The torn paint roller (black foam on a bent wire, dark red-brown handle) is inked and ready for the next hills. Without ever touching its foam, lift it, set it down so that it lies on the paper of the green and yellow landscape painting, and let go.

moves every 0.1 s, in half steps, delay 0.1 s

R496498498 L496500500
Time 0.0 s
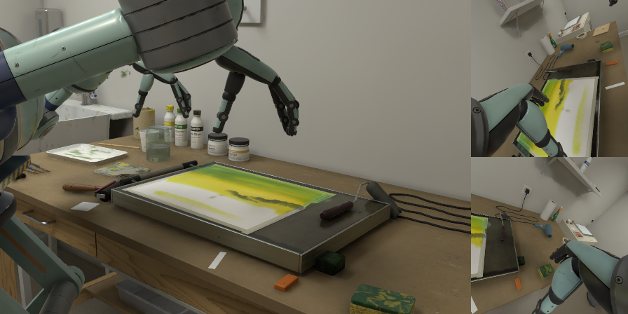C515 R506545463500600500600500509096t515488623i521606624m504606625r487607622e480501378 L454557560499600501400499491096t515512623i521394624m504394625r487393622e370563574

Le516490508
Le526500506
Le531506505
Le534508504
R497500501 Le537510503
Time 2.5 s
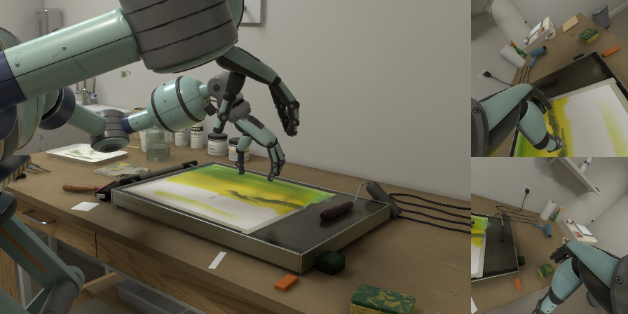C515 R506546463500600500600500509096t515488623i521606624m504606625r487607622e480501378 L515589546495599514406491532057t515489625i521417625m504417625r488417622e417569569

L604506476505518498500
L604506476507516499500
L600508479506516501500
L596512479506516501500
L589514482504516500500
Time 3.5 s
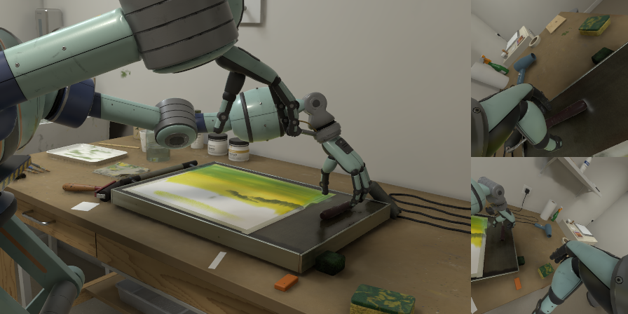C515 R506545463500600500600500509096t515488623i521606624m504606625r487607622e480500378 L561599537496597524420483557057t515489625i521417625m504417625r488417622e462557537

L495500497501502498500
L492496498
hold
hold
hold
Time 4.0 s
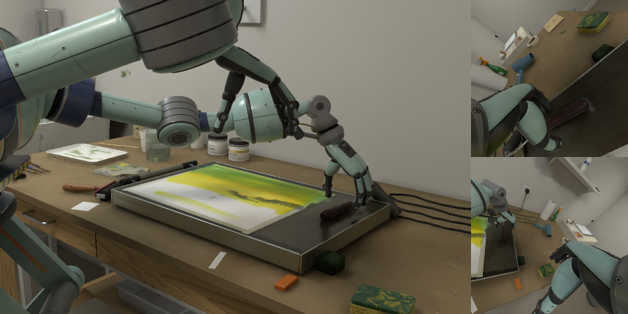C515 R506545463500600500600500509096t515488623i521606624m504606625r487607622e480501378 L562600537497597525421483559057t515489625i521417625m504417625r488417622e464556534

hold
L488496496
L488494496
hold
hold
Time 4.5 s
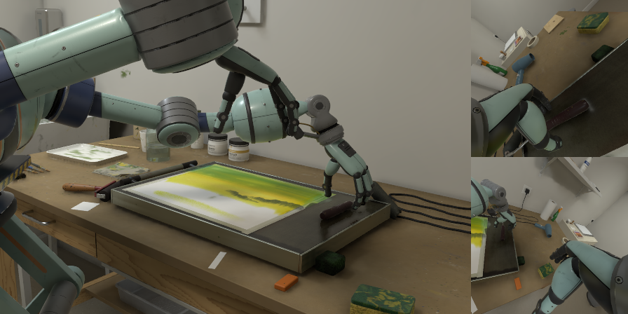C515 R506545463500600500600500509096t515488623i521606624m504606625r487607622e480501378 L562600537497597525421483559057t515489625i521417625m504417625r488417622e463556535

hold
L490500497t500497500i500503500m500504500r500503500
L491504496t500494500i500507500m500507500r500507500
L491506496t500490500i500510500m500510500r500510500
L491508496t500490500i500505500m500505500r500505500
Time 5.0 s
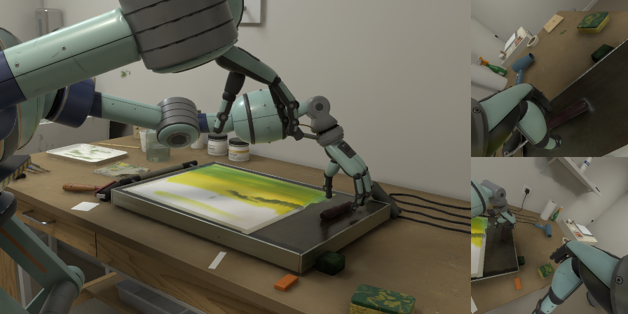C515 R506545463500600500600500509096t515488623i521606624m504606625r487607622e480501378 L562601537497597525421483559049t515485625i521422625m504422625r488422622e463556535

L493508496t500496500i500505500m500505500r500505500
L494508495t500497500i500504500m500503500r500503500
L491506496i500503500m500502500r500503500
L488508496t500492498i500505499m500503499
L490508497t500499500i500501500m500501500
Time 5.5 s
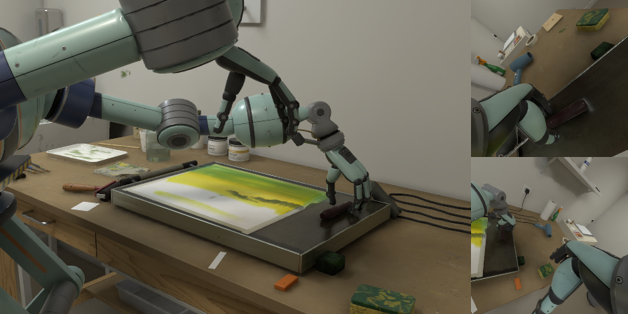C515 R506545463500600500600500509096t515488623i521606624m504606625r487607622e480501378 L563604536497597525421483559034t515478625i521430625m504429625r488429622e464557533

L489496499i500499500
R498500499
Lt500501500
L490496497
hold
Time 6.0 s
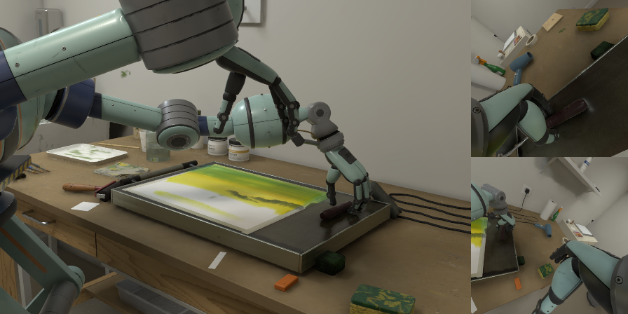C515 R506546463500600500600500509096t515488623i521606624m504606625r487607622e480501377 L563604537497597524421483559032t515477624i521430625m504430625r488429622e463557534

hold
Lt500498500i500502500m500503500r500503500
Lt500494500i500505500m500506500r500506500
Lt500491500i500508500m500509500r500509500
Lt500490500i500510500m500505500r500505500
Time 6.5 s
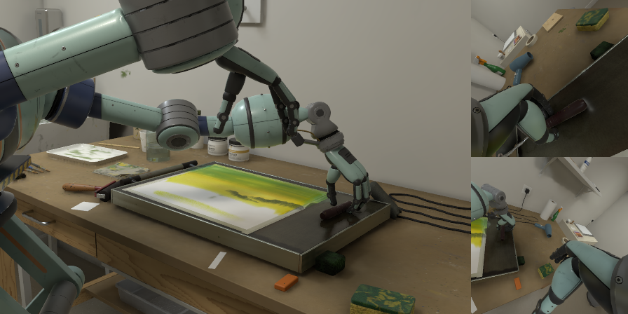C515 R506546463500600500600500509096t515488623i521606624m504606625r487607622e480501377 L562604537497597525421483559026t515473624i521433625m504433625r488433622e463557534

Lt500496500i500504500m500506500r500505500
Lt500502500i500505500m500500499r500504500
Lt500494498i500502499m500503499r500506500
Lt501487496i500504498m500504498r500504500
Lt502481494i500506497m500505498r500502499
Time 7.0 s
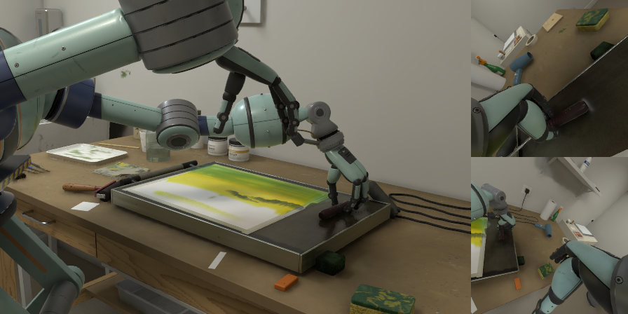C515 R506546463500600500600500509096t515488623i521606624m504606625r487607622e480501377 L563603536497597525421483559018t515471625i521439625m504437625r487440622e463557534

L490498497r500503499
Lt501484495
Li499507498
hold
hold
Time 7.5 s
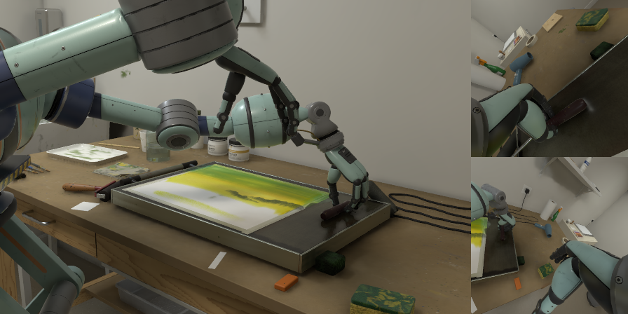C515 R506546463500600500600500509096t515488623i521606624m504606625r487607622e480501377 L563603536497597525421483559016t515469624i521439625m504438625r487440622e463557534

hold
hold
L492500498
hold
L489500499
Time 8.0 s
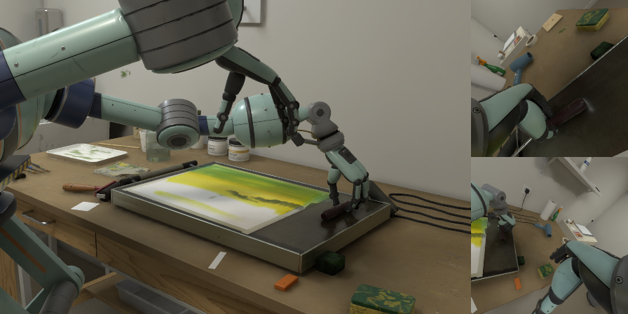C515 R506546463500600500600500509096t515488623i521606624m504606625r487607622e480501377 L563603536497597525421483559016t515469624i520439625m504438625r487440622e464557533

hold
hold
Lt500490497i500505499m500503499
Lt500498500i500501500m500501500r500501500
Lt500501500i500499500m500499500r500499500
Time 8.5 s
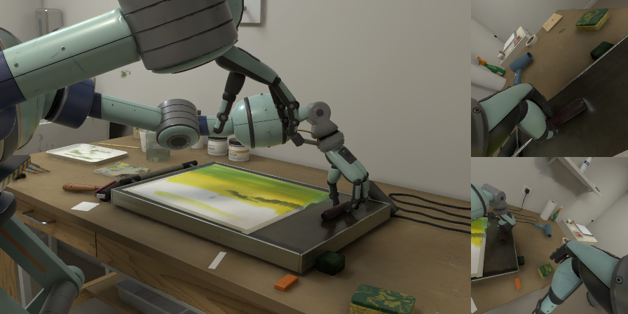C515 R506546463500600500600500509096t515488623i521606624m504606625r487607622e480501377 L563603536497597525421483559016t515469624i520439625m504438625r487440622e464557533

hold
Lt500500499i500499500m500499500r500498500
Lt500501500i500499500m500498500r500498500
Lt500501500i500498500m500498500r500497500
L490498497t500501500m500498500
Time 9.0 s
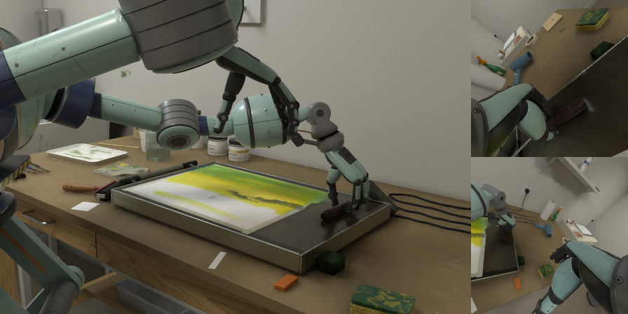C515 R506546463500600500600500509096t515488623i521606624m504606625r487607622e480501377 L563604537497597525421483559021t515472624i520437625m504436625r487438622e464557533

L490496497497498501500i500499500
L490496497494498504500
L489498499491498504500r500501500
L484498496492500507500t500499500m500501500r500503500
L482498495496500504500t500496500i501503500m500505500r500505500
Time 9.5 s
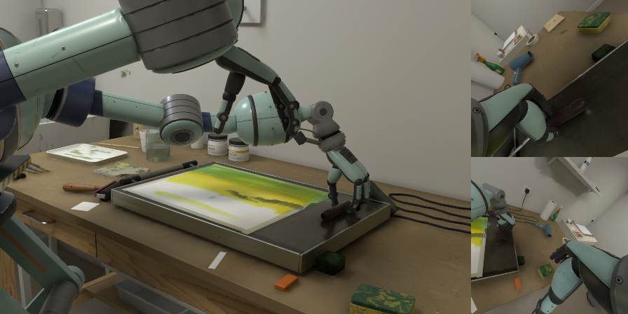C515 R506546463500600500600500509096t515488623i521606624m504606625r487607622e480501377 L563604537493598520421483559022t515472624i520436625m504434625r487436622e465554531

L481498493r500501500
L480498495t500501500i500503500m500505500
Lt500499500i500499500m500501500r501502499
Lt500493498i500502499m500501499
Lt501485497i500504499m500502499
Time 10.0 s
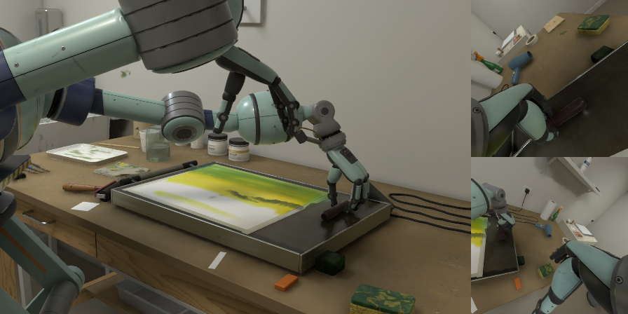C515 R506546463500600500600500509096t515488623i521606624m504606625r487607622e480501377 L562604537492598519421482559019t515473625i521438625m504438626r487439622e467552530

L483498494497500501500t501482495i500507498m500504498r500502499
Lt501484495r500503499
Li499508498m501505498
L483496494501498498500
L486482493500500496500
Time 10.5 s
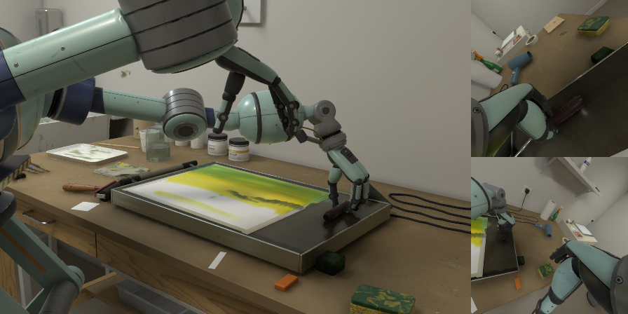C515 R506546463500600500600500509096t515488623i521606624m504606625r487607622e480501377 L563604537491598518421482559016t516470624i521439625m504438625r487440621e467551529

L484474496500500496500
L484466496499498497500
L483456498496498491500
L483442498490500484500
L479446503484500478500
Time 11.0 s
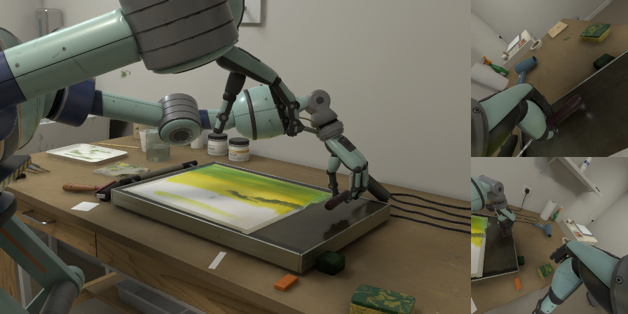C515 R506546463499600500600501509096t515488623i521606624m504606625r487607622e480501377 L561596536497599516420488559016t516469624i521438625m504438625r487441621e464554534

L475448505480500474500
L468456506479500471500
L461462507479500471500
L453470508480500472500
L448474510480500472500t499486496i500509497m500505498
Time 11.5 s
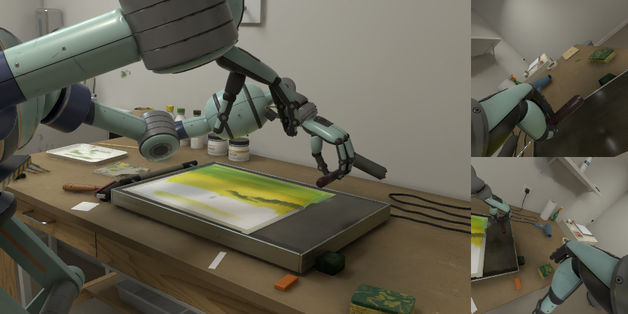C515 R506546463499600500600501509096t515488623i521606624m504606625r487607622e480501377 L555584538522598498421519558016t516469624i521438625m504438625r488441621e450566547

L436480512480500474500
L423486515480500474500
L410492515484500478500e416542525
L400500517489500486500
L395508517495500493500
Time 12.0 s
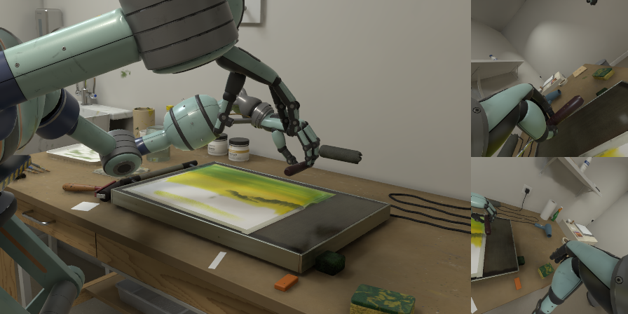C515 R506546463499600500600501509096t515488623i521606624m504606625r487607622e480501377 L536580541543588482428546553016t516470624i521439625m504438625r488441621e426580557

L395520517
L398530516
L402538516500500500500
L417546514
L436550511
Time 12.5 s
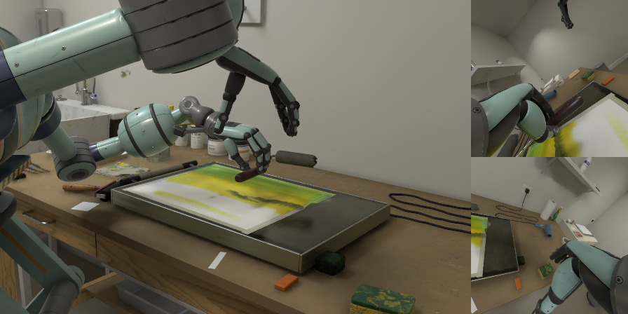C515 R506546463499600500600501509096t515488623i521606624m504606625r487607622e480501377 L509587546546587481430549552016t516470624i521439625m504438625r488441621e397586562

L462546505
L480538504
L490524502
hold
hold
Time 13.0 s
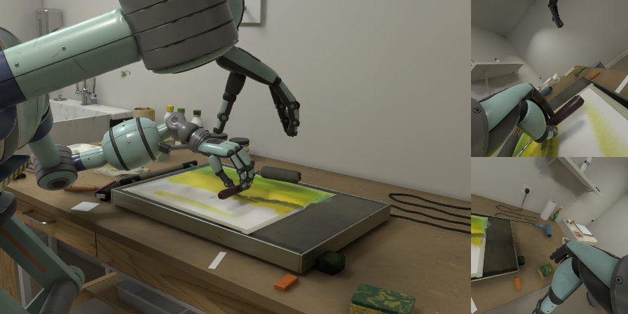C515 R506546463499600500600501509096t515488623i521606624m504606625r487607622e480501378 L502597547546587481430548552016t516470624i521439625m504438625r488441621e386591558

L496498498
hold
L498502499498500499500
L497510501496500498500
L496518500495500497500
L496518500493500496500
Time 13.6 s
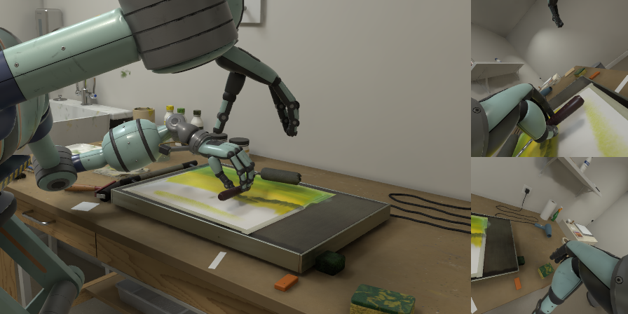C515 R506546463500600500600500509096t515488623i521606624m504606625r487607622e480501377 L502598547546586480430549551016t516470624i521439625m504438625r488441621e386592557

L496516500t499490497i500506498m500503499r500501500
L497512501499500497500t500498500i500501500m500501500r500501500
L497506501t500501500i500499500m500499500r500499500
hold
Lt500500499i500499500m500499500r500498500
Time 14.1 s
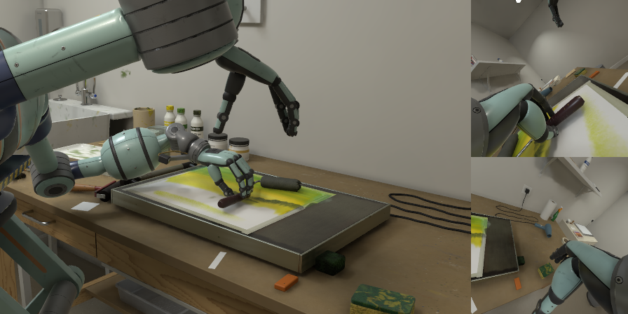C515 R506546463500600500600500509096t515488623i521606624m504606625r487607622e480501378 L502602547548585477431553550019t516471625i521438625m504438625r487441622e386594554

L496498498t500500499i500499500m500498500r500498500
Lt500502500i500498500m500497500r500497500
Lt500502500i500497500m500497500r500496500
Lr500495500
Lm500499500
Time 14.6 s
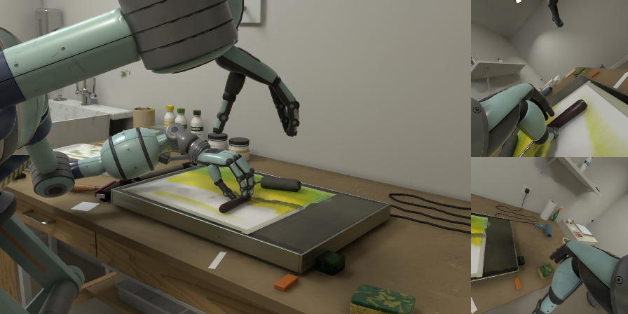C515 R506546463500600500600500509096t515488623i521606624m504606625r487607622e480501378 L502602547548585477431553550023t516473624i521435625m504435625r487437621e385594554

L495492502i500499500
L492482503t500501501i500498500m500498500r500498500
L487462504t499504501i500495500m500495500r500495500
L483440507t500508500i500492500m500492500r500492500
L474420503t500510500i500490500m500490500r500489500
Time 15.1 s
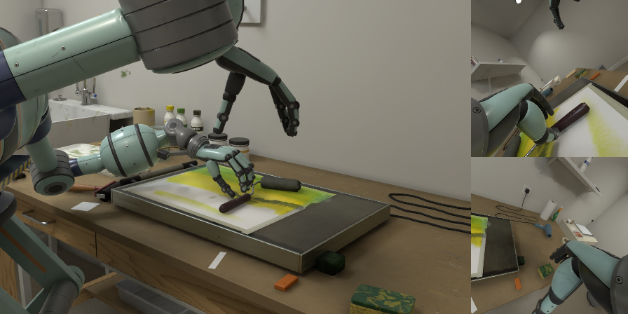C515 R506546463500600500600501509096t515488623i521606624m504606625r487607622e480501378 L501598548548585477431552550028t515475625i521432625m504432625r487432621e385593556

L462410495t500511500i500489500m500489500r500489500
L454418488498500499500t500511500i500489500m500489500r500489500
L448436483t500512500i500489500m500489500r500489500
L461460485i500492500m500492500r500492500
L483484494i500495500m500495500r500495500
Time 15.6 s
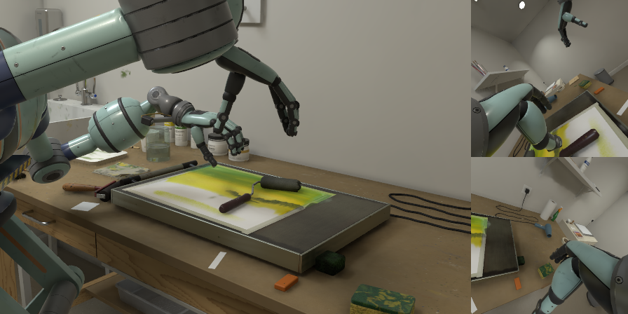C515 R506546463500600500600501509096t515488623i521606624m504606625r487607622e480501378 L491577547548585477431552549060t515490625i521416625m504416625r487415622e380587561

L496496498
hold
hold
hold
hold
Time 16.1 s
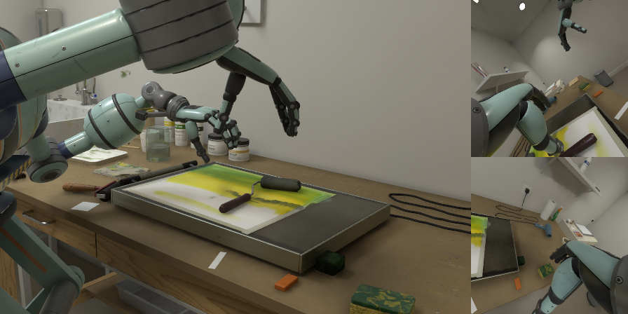C515 R506546463499600500600501509096t515488623i521606624m504606625r487607622e480501378 L489576546548585477431553549070t515495624i521411625m504411625r487410622e379587561

hold
hold
hold
hold
hold
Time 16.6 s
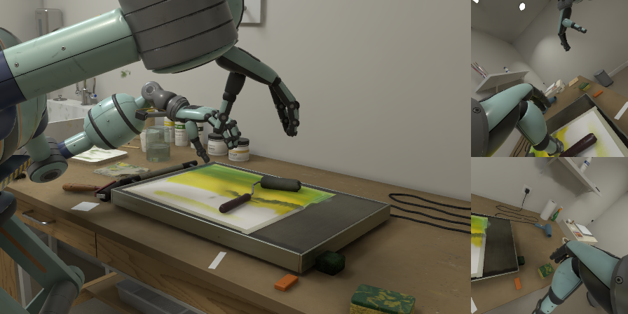C515 R506546463500600500600500509096t515488623i521606624m504606625r487607622e480501378 L489576546548585477431553549070t515495624i521411625m504411625r487410622e379587561

hold
hold
hold
hold
hold
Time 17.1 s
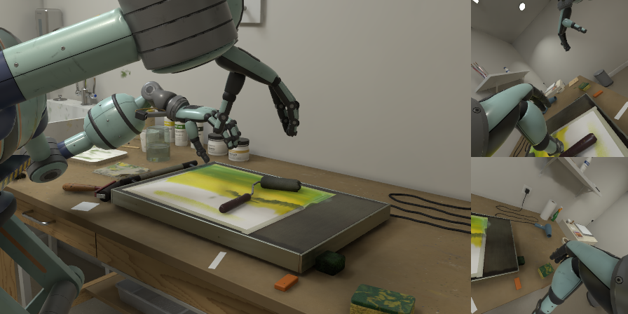C515 R506546463500600500600500509096t515488623i521606624m504606625r487607622e480501378 L489576546548585477431553549070t515495624i521411625m504411625r487410622e379587561

done
